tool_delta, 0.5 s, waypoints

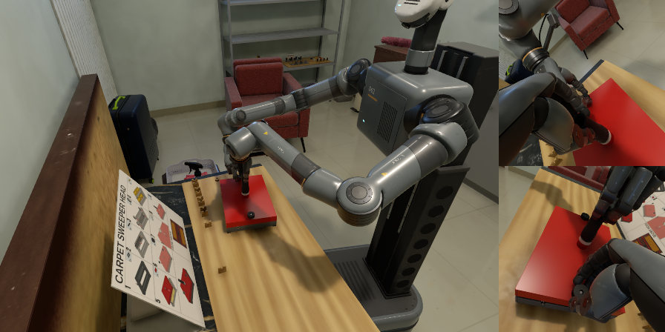R -51 670 931, 20 98 -2, -9 0 -100, 17, tips 17 28 123, 25 60 124, 6 61 124, -14 43 56. L -32 592 819, 1 100 1, 13 1 -99, 16, tips 18 -31 123, 25 -64 125, 6 -63 124, -14 -43 56. Base. Camera 748, -2 56 83, 100 3 0

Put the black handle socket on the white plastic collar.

R499500500500500500485t501510498i500496499m500494497r500500500 L498500501499503627485t500490497i500506498m500504499r500500500 B500500500
